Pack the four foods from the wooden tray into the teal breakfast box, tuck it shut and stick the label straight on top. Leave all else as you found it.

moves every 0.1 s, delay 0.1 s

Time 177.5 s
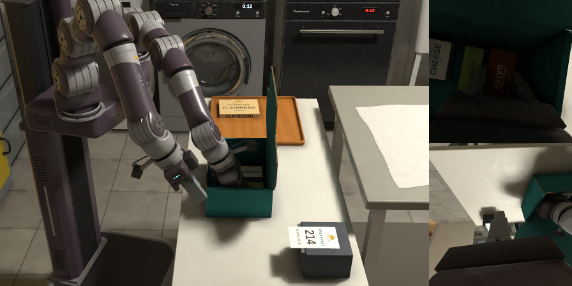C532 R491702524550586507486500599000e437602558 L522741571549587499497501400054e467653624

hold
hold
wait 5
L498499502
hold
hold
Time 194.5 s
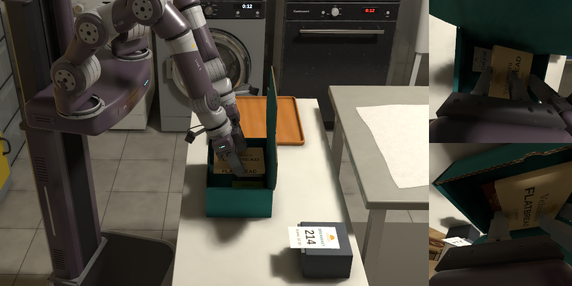C532 R516721573541591497507500600000e462607585 L519720598535588467494467406039e469616651

R499528504 L500526496
R499526505 L500524496
R498520505 L500518497
R498514505 L499511496
L499504496
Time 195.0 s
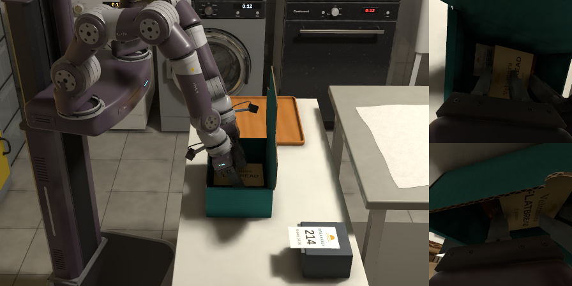C532 R517733572541591497507501600000e465618584 L519732598535588467494467406039e469628650

R499502504 L500499496498501500526
R499500503
R499500500
hold
hold
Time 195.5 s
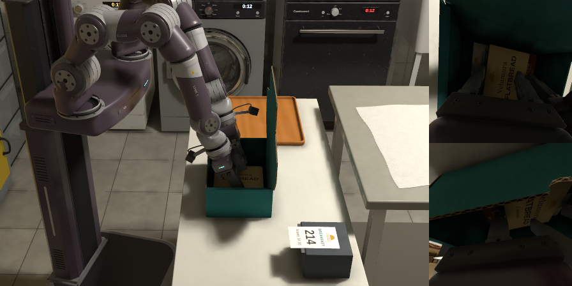C532 R517734573541591497507500600000e465619583 L519732597535587466493466406065e470628650

hold
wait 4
R499499503 L498499502
hold
L499499502
hold
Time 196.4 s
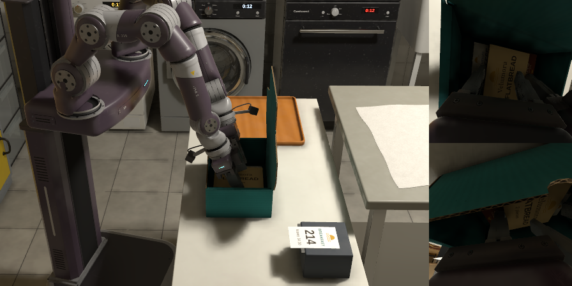C532 R517734573541591497507500600000e465619584 L519732597535587466493466406065e470627650

R499500501
R499499501 L499499501
R498488501e494493502 L498488502
R498474501 L498474502
R497463501499498499500 L497460503500499499500
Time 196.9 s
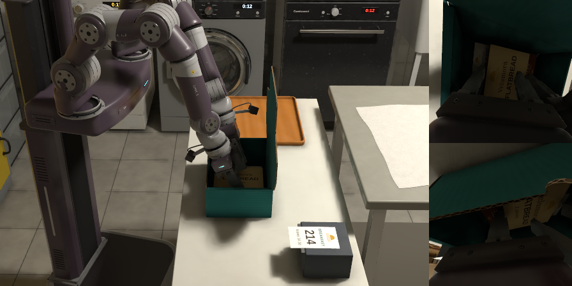C532 R517730573541591498507500600000e463615584 L519729598535587466493466406065e470622651

R497461503498494499500 L496452504499497500500
R497470504496490499500 L496453505497493500500
R498482505494486499500 L498459506495487499500
R498489506493483499500 L499463507493484499500
R497491507494483498500 L499463508492483500497
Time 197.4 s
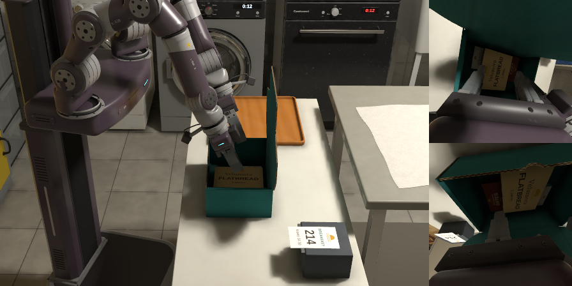C532 R515716574543590498490507599000e458603586 L518706600541585466505460408065e461608659

R496492507494483498500 L499464508491484501500
R495492508493483498500 L499465508490485501500
R496494510493483498500 L498467507489485502500
R496495511494483499500 L498468507489486502500
R495496511494482499500 L499469507488487503500
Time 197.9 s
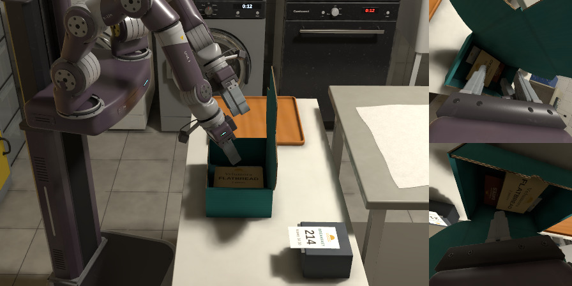C532 R514712579546589501460520589000e454601589 L518687603549579464531445423062e452602669

R495497510494483498500 L499470506488488504500e491483513
R495498510493483498500 L498471505487488505500e493481511
R495498511493483498500 L498472505487488505500e494482511
R495498511494483498500 L499474506487489506500e495483510
R495499511494483498500 L500475505487490506500
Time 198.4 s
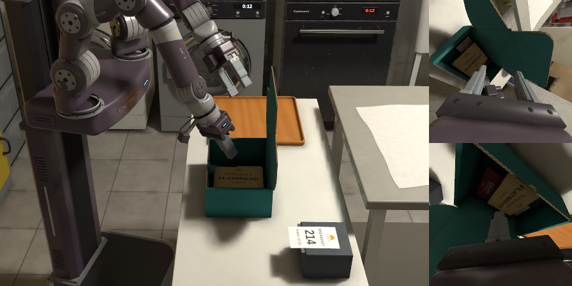C532 R511711584547588505435531569000e450601591 L517672606552574457552433447062e448593676

R495499511494483498500 L502476504487490507500
R495499511493483498500 L504477504487490507500
R495499511493483498500 L508479503488490508500
R495499511494483499500 L513483502488490508500
R494499511494483499500 L517489500487490508500
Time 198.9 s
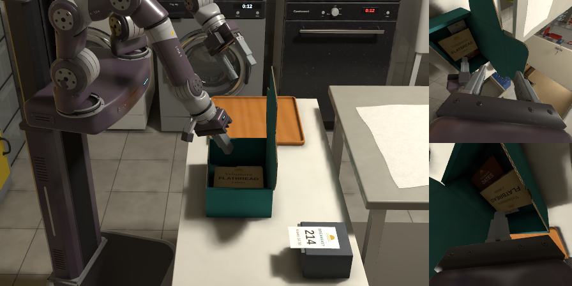C532 R509711590548587509418541540000e447602593 L520660608551570450569432475062e447587679

R495499511494483498500 L519493498487490508500
R495500511494483498500 L521496498490492506500
R494501510493483498500 L521497498494495504500
R494503509493483498500 L515498498497497502500
R495504509494483499500
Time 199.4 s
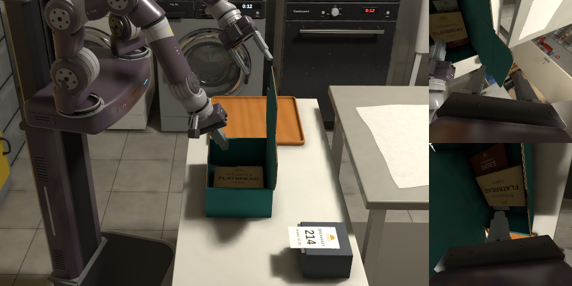C532 R507712595547587514412546507000e444603595 L532658606550567445579439496062e453591677

R494506508494483499500
R495507507494483498500
R496508505494483498500
R496510503494483498500
R497515501495489499500
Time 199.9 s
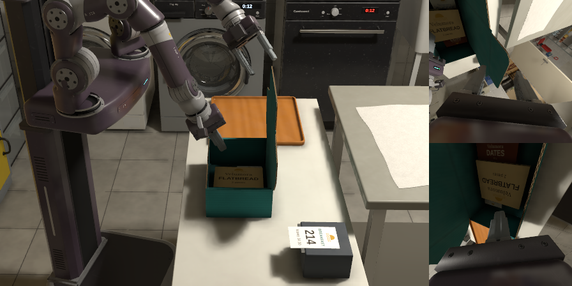C532 R505716599544588518416547473000e445607595 L532658606550567445579438497062e453591677

R496518500498495499500
R492513501
R487504501
R489500501
hold
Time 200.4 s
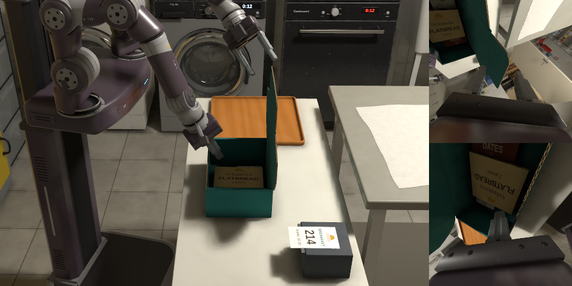C532 R501722599544588519419548466000e442612595 L532658606550567445579438497062e453591677

hold
hold
R499499499 L504506496499500499497e502510497
R498499497 L507512492499500499496
R498499498 L510516489500500499500
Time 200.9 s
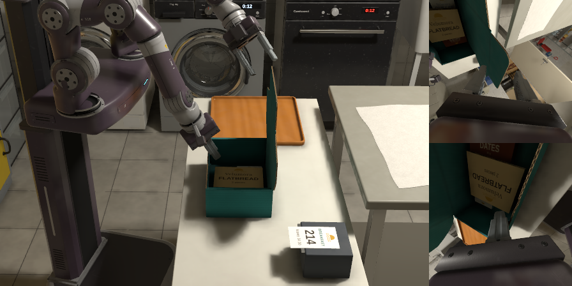C532 R500722599544588519419548466000e442612595 L533660605551566445578438497058e455594676

L511515487500500498500
L511516488500500498500
L509514490500500497480
L502508494500500490500
L493503499500499484485
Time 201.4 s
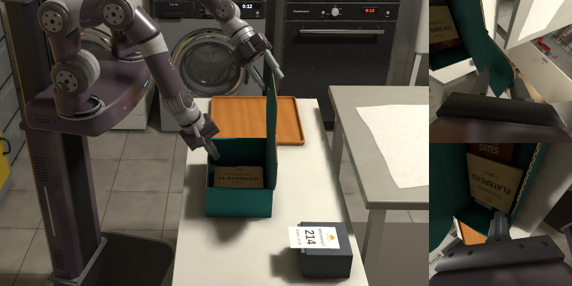C532 R500722598544588519419547466000e442612595 L539668599554564445575434497038e459600670

L484502501499499481500
L479503501499500481490
L478507501500500481490
L480509500500500479491
L483514500500500479493
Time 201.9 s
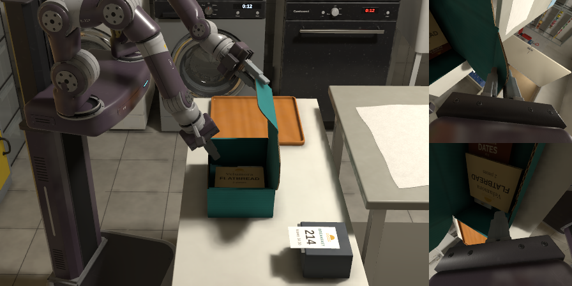C532 R500722598544588519419547466000e442612595 L530670599572542445549413498016e449609674

L488516500499500480509
L491521500499500483500
L492526501500500487514
L495526501500500493500
L498525501500500498511
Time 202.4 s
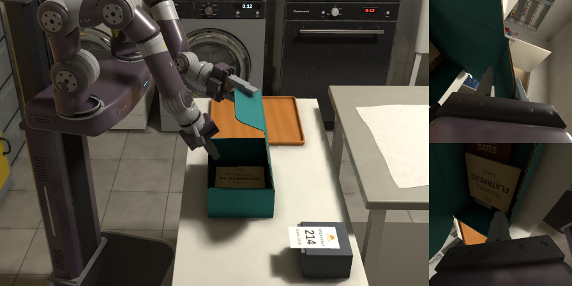C532 R500722598544588519419548466000e442612595 L525680599581519444522402499033e451620668

L501522501500500501500
L501520501500500505503
L497513501501500512500
R501498500 L494503501502501519500
R502486499 L495494501502501523500
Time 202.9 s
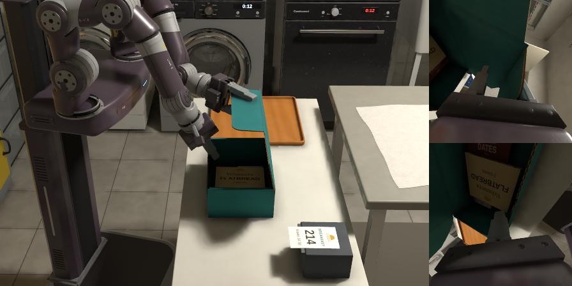C532 R500722598544588519419548466000e442612595 L524685599580523444528404501050e451618668

R503473496500500500516 L497486501502501523500
R505468482500500499500 L498477504501500521500
R505470466501501497526 L496471508500500518503
R504475455502502496500 L489474515500500511500
R504480450502502495517 L483480524501500504500
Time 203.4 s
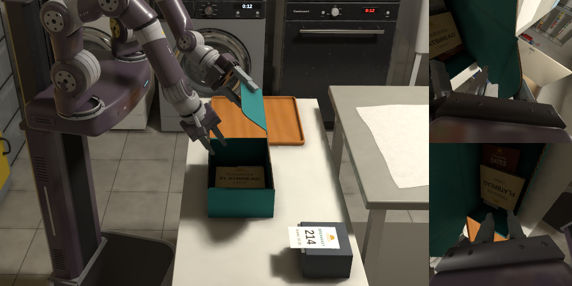C532 R502709588546586519420550467035e439601589 L522675601566551445560420499051e447602676

R506483449501502495500 L484486537504499501500
R508483450501502496514 L489492548507498501507
R513481451501502496500 L502503554510497501500
R517481453501502495510 L515513554511497501505
R522481455501502495500 L522518554511496501500
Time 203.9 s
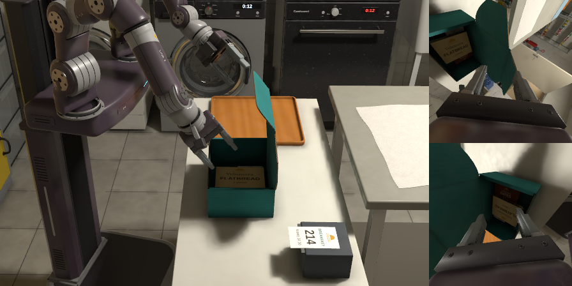C532 R506699561554582520423558471076e440601576 L518671623566558452562422491063e442591685

R527480456501503495507 L523519555511496501506
R530480459501503495500 L524518554511496500500
R533479462501502495505 L527518551511496500510
R535479465501502495500 L537515533511496501500
R537480466501503495505 L546512511510496501510
